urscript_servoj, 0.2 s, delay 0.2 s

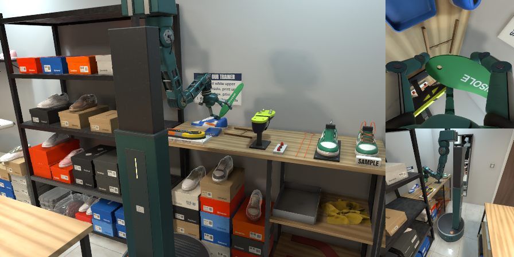R joints 9 12 106 -7 -112 26, 521 -139 163, 56 -49 -67, 55 -38 74, 94, tips 0 -54 153, 48 28 153, -49 28 153. Torso joints 831. Base. Camera -1141 -853 559, 84 47 -27, 48 -87 -3
servoj([0.1504, 0.2103, 1.8445, -0.1263, -1.9563, 0.4535])
rq_move(93)
set_thumb([0.000, -0.054, 0.153])
set_index([0.048, 0.028, 0.153])
set_middle([-0.049, 0.028, 0.153])
set_torso([0.831])
set_base([0.000, 0.000, 0.0000])

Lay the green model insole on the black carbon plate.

servoj([0.1187, 0.0744, 1.9488, -0.2756, -1.9622, -0.0522])
rq_move(119)
set_thumb([0.000, -0.050, 0.153])
set_index([0.037, 0.026, 0.152])
set_middle([-0.037, 0.025, 0.152])
